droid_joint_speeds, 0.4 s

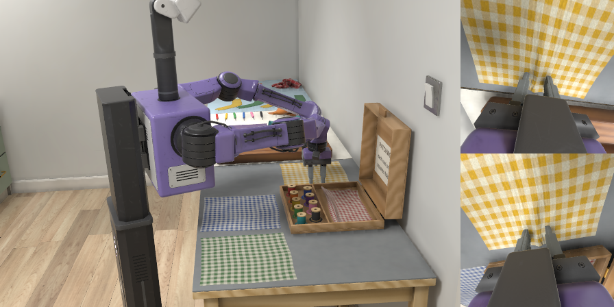R joints 87 -6 73 47 -54 -90 8, 578 48 13, 0 0 -100, 94 -35 0, 33. L joints 97 20 51 52 -38 -79 -65, 645 225 13, 0 0 -100, -94 35 0, 33. Torso joints 669. Base. Camera -272 -1486 762, 30 89 -34, 94 -34 -5

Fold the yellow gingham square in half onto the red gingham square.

[-0.01, 0.00, 0.00, -0.01, 0.00, 0.01, -0.01, 0.71, 0.00, 0.01, 0.00, 0.01, 0.00, 0.00, 0.00, 0.71, 0.000, 0.000, 0.000, 0.000]
